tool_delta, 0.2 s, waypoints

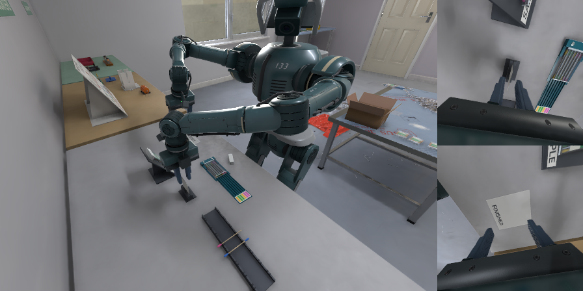R -185 403 786, -15 96 22, -83 0 -56, 72. L -136 469 473, 0 100 0, 82 0 57, 22. Base. Camera 558, -2 58 81, 100 4 0

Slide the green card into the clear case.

R500500500 L500499506500500500500 B500500500
